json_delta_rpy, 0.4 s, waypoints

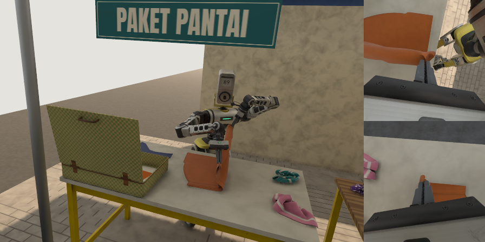R 606 -349 179, 54 -19 -82, -33 -94 0, 3. L 310 -74 293, -27 -31 -91, -75 66 0, 3. Base. Camera 1760 -1102 808, -88 38 -28, 38 92 6

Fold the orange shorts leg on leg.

{"right": {"position": {"x": 7.2, "y": 12.2, "z": 0.0}, "rotation": {"roll": 0.0, "pitch": -0.1, "yaw": -0.1}, "grip": 0.01}, "left": {"position": {"x": 0.4, "y": 6.3, "z": 0.0}, "rotation": {"roll": -0.2, "pitch": 0.4, "yaw": 1.0}, "grip": 0.01}, "base": {"forward": 0.0, "left": 0.0, "turn_left": -1.6}}
